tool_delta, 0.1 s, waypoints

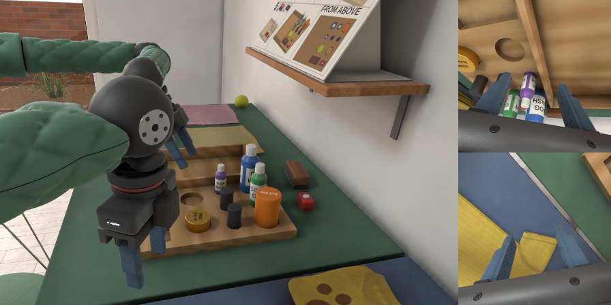R -99 329 325, 0 100 0, 27 0 96, 54. L -87 351 685, 47 88 -9, 19 0 98, 64. Base. Camera 460, 2 44 90, 100 -4 0

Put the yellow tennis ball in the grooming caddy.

R500500500 L509547491500500500500 B500500500
